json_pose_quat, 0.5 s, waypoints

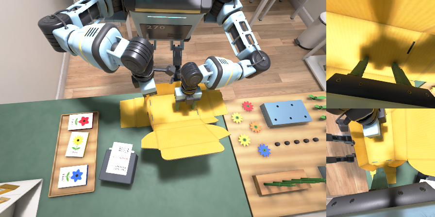R 519 -63 179, -4 14 -99, 97 23 0, 0. L 508 97 16, 23 3 -97, -11 99 0, 66. Base. Camera 826 -35 707, -41 3 -91, 0 100 4
{"right": {"position": [0.519, -0.063, 0.179], "rotation": [0.057, -0.618, -0.783, -0.042], "gripper": 0.000}, "left": {"position": [0.508, 0.097, 0.016], "rotation": [0.116, -0.056, 0.992, 0.007], "gripper": 0.066}, "base": [0.000, 0.000, 0.000]}

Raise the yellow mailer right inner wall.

{"right": {"position": [0.536, -0.153, 0.132], "rotation": [0.017, -0.619, -0.785, -0.006]}, "left": {"position": [0.508, 0.097, -0.005], "rotation": [0.107, -0.056, 0.993, 0.008]}}
